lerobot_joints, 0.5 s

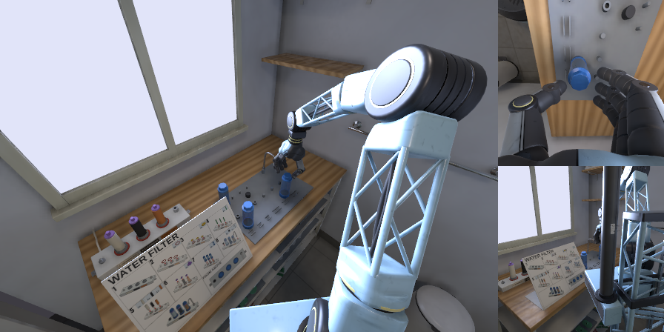R joints 28 29 28 102 -15 51 -33, 715 -74 1009, 3 3 -100, 78 62 4, 52, tips 0 -39 176, 30 36 178, 0 37 178, -30 37 178. Torso joints 475. Base. Camera 25 195 1637, 76 -8 -64, -10 -99 0
{"j1.pos": 28.5, "j2.pos": 29.5, "j3.pos": 28.0, "j4.pos": 101.8, "j5.pos": -15.0, "j6.pos": 50.8, "j7.pos": -32.8, "grip.pos": 34, "thumb_x.pos": 0.0, "thumb_y.pos": -38.7, "thumb_z.pos": 175.9, "index_x.pos": 30.3, "index_y.pos": 36.4, "index_z.pos": 178.0, "middle_x.pos": 0.0, "middle_y.pos": 36.7, "middle_z.pos": 178.3, "ring_x.pos": -30.3, "ring_y.pos": 36.6, "ring_z.pos": 177.9, "t1.pos": 475.1, "forward.pos": 0.0, "left.pos": 0.0, "turn_left.pos": 0.0}

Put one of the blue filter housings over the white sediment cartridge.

{"j1.pos": 28.0, "j2.pos": 31.0, "j3.pos": 27.1, "j4.pos": 103.0, "j5.pos": -16.0, "j6.pos": 48.1, "j7.pos": -32.3, "grip.pos": 34, "thumb_x.pos": 0.0, "thumb_y.pos": -38.6, "thumb_z.pos": 175.9, "index_x.pos": 30.3, "index_y.pos": 36.0, "index_z.pos": 178.1, "middle_x.pos": 0.0, "middle_y.pos": 37.1, "middle_z.pos": 178.4, "ring_x.pos": -30.3, "ring_y.pos": 36.4, "ring_z.pos": 177.8, "t1.pos": 475.2, "forward.pos": 0.3, "left.pos": 0.0, "turn_left.pos": 0.0}
